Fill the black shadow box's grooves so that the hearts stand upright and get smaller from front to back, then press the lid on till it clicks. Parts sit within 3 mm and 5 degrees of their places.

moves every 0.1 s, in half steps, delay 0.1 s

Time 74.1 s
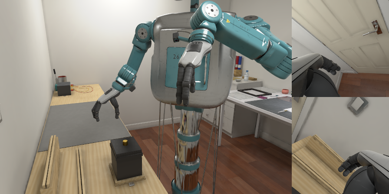C516 R456587478500600499405500468072t515503625i521591625m504590625e474559557 L528534387500600500542500591096t515512623i521394624m504394625e606516415

done
